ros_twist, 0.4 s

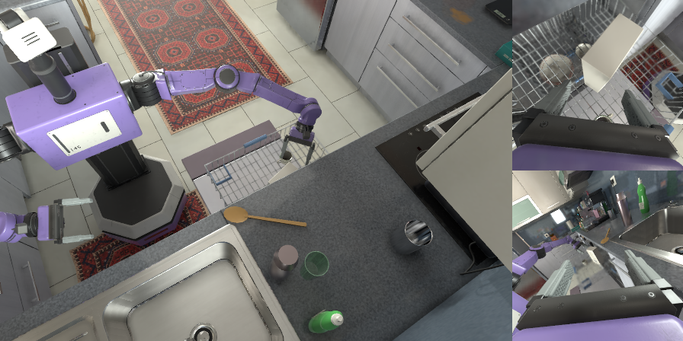R 445 -82 400, 35 93 -7, 89 -36 -27, 94. L 476 664 169, 42 -47 -78, -74 -67 0, 94. Camera 936 146 1318, -38 27 -89, 50 86 5

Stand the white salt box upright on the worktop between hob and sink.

right_twist: {linear: {x: 0.000, y: 0.000, z: 0.000}, angular: {x: 0.00, y: 0.00, z: 0.00}}
right_gripper: {position: 0.094}
left_twist: {linear: {x: 0.068, y: -0.074, z: -0.027}, angular: {x: -0.02, y: -0.02, z: -0.21}}
left_gripper: {position: 0.094}
